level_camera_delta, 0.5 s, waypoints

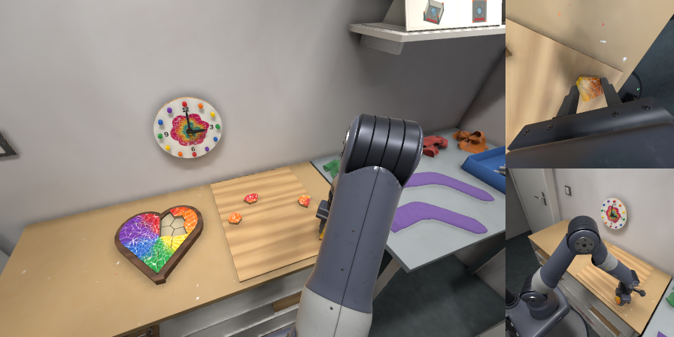R 268 678 482, -1 100 -1, 87 0 -50, 44. Base. Camera 710, 0 63 78, 100 0 0

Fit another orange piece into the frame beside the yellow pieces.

R500499500500500499488 B500500500
